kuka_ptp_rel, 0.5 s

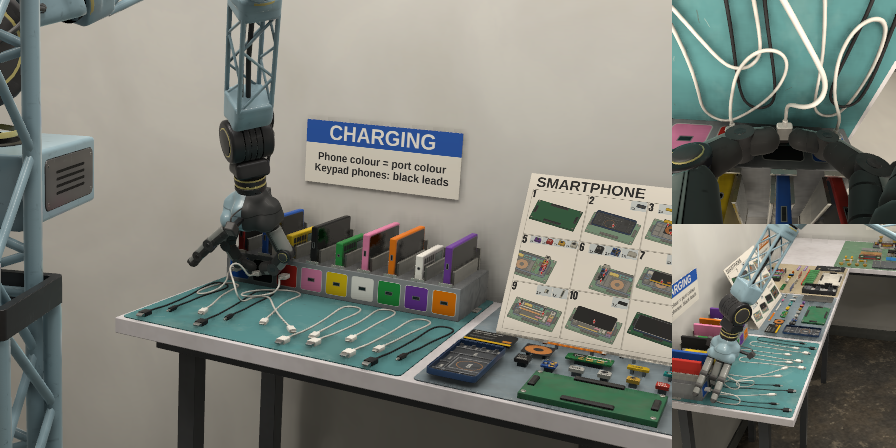R joints 33 61 24 94 -60 19 -41, 811 -208 37, 28 -5 -96, 28 96 3, 8, tips 0 -17 157, 30 126 155, 0 15 162, -30 126 155. Torso joints 645. Camera -938 -542 495, 97 10 -20, 12 -99 5

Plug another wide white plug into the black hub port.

PTP_REL {A1 -9.82, A2 -5.67, A3 -13.09, A4 9.92, A5 -10.32, A6 -10.41, A7 18.19}
GRIP(0.0)
